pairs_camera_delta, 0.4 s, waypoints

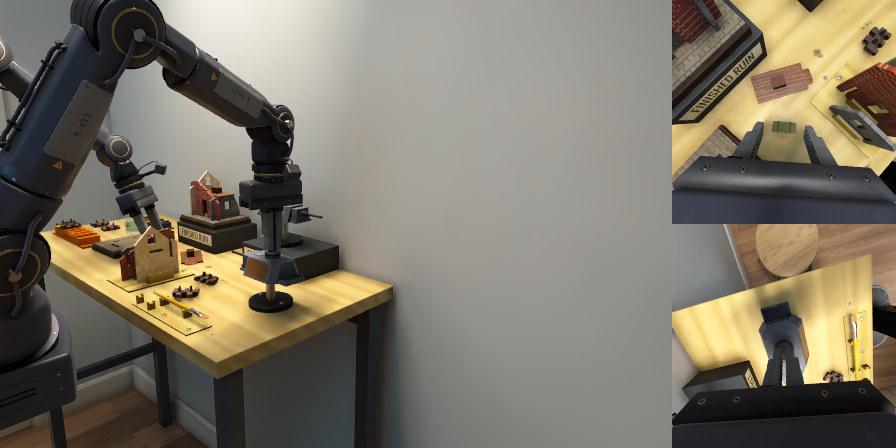R -122 36 950, -1 97 23, -79 13 -59, 5. L -456 27 1249, 37 91 20, -6 23 -97, 57. Base. Camera 389, 1 -97 -24

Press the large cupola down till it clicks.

R: position x=+0 y=+12 z=+2 rotation rx=-0.2 ry=-0.1 rz=+0.2 grip=+3 | L: position x=+0 y=+0 z=+0 rotation rx=+0.2 ry=+0.6 rz=+0.5 | base forward=+0 left=+0 turn_left=+0.0
